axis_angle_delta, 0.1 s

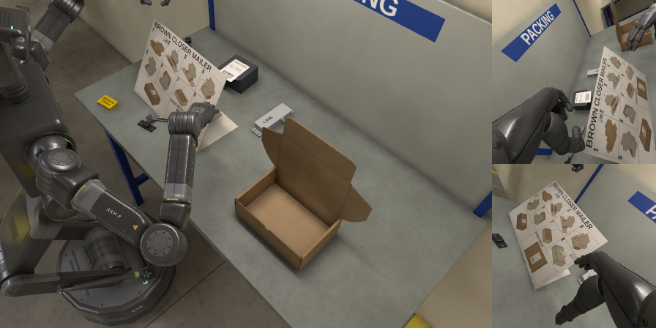R 434 -171 183, 14 15 -98, 66 72 21, 96, tips 15 -12 123, 21 106 124, 4 106 125, -12 107 121, -28 105 102. L 504 262 341, 2 -6 -100, -77 64 -5, 19, tips 17 -23 106, 17 -69 107, 6 -43 74, -10 -40 66, -21 -39 59. Base. Camera 129 -960 1107, 31 52 -80, 86 -51 0

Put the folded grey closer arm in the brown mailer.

right position: 0.0 0.0 0.0; thumb: 0.0 0.0 0.0; index: 0.0 0.0 0.0; middle: 0.0 0.0 0.0; ring: 0.0 0.0 0.0; little: 0.0 0.0 0.0
left position: 3.9 3.6 -1.4; rotation: 0.08 0.03 1.00 9.0; gripper: 2.0; thumb: 0.0 0.0 0.1; index: -0.1 -0.2 0.0; middle: 0.0 0.0 0.1; ring: 0.0 0.0 0.1; little: 0.0 0.0 0.0
